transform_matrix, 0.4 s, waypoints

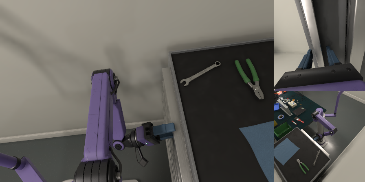R 382 -73 915, 66 -66 34, 24 -24 -94, 47. Camera 180 -183 1553, 32 42 -85, 65 -75 -12
matrix: -0.707 0.242 0.664 0.382 -0.707 -0.242 -0.665 -0.073 0.000 -0.940 0.342 0.915; gripper: 0.047

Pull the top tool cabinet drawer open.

matrix: -0.705 0.242 0.667 0.385 -0.709 -0.242 -0.662 -0.077 0.001 -0.940 0.342 0.917; gripper: 0.007
